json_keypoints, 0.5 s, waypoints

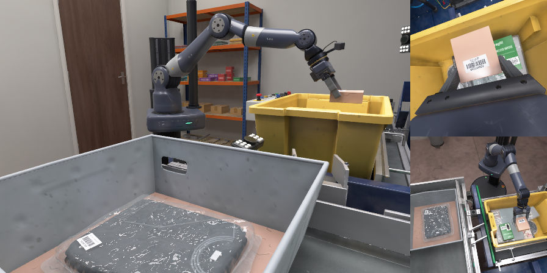R 563 568 283, 40 39 -83, 71 -71 1, 86. Camera 1364 -86 364, -95 20 -24, 21 98 -2
{"arm": {"points": [515.3, 521.1, 383.2, 525.1, 605.5, 283.1, 600.4, 530.3, 283.7]}}

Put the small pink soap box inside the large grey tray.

{"arm": {"points": [631.6, 372.7, 426.0, 655.0, 451.9, 326.4, 714.6, 375.7, 326.8]}}
